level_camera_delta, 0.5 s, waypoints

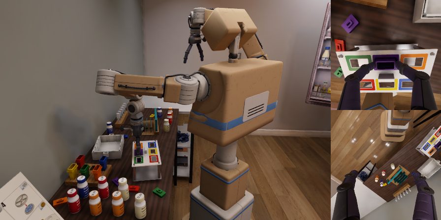R 171 170 1331, -2 100 2, -78 0 -63, 126, tips 0 -74 146, 0 74 147. L -144 578 971, 1 100 -2, -13 2 99, 41, tips 0 28 146, 0 -29 146. Base. Camera 683, 0 35 94, 100 1 0

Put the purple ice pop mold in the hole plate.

R500500500 L497483499501501501520t500510500i500490500 B500500500
